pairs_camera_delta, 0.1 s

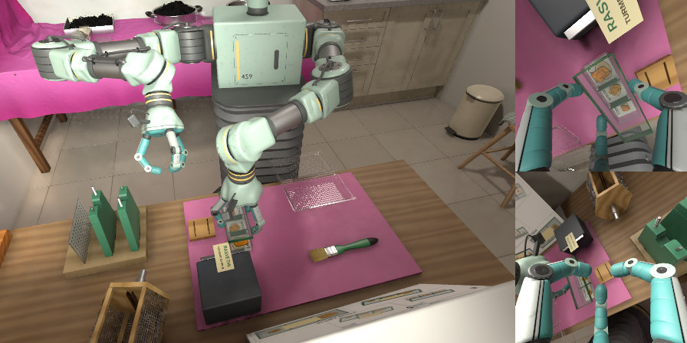R -205 3 722, 14 99 2, -58 7 81, 31, tips 0 -23 133, 20 12 133, -20 12 132. L -36 120 775, 0 74 67, -98 14 -16, 70, tips 0 53 146, 33 -20 146, -34 -19 146. Base. Camera 688, 1 -74 -67

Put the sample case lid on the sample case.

R: position x=+0 y=+0 z=+0 grip=+1 thumb thumb_x=+0 thumb_y=+0 thumb_z=+0 index index_x=+0 index_y=+0 index_z=+0 middle middle_x=+0 middle_y=+0 middle_z=+0 | L: position x=-1 y=+3 z=+2 rotation rx=-0.2 ry=-0.6 rz=-0.5 grip=-16 thumb thumb_x=+0 thumb_y=-16 thumb_z=-2 index index_x=-8 index_y=+13 index_z=-3 middle middle_x=+2 middle_y=+7 middle_z=-1 | base forward=+0 left=+0 turn_left=+0.0
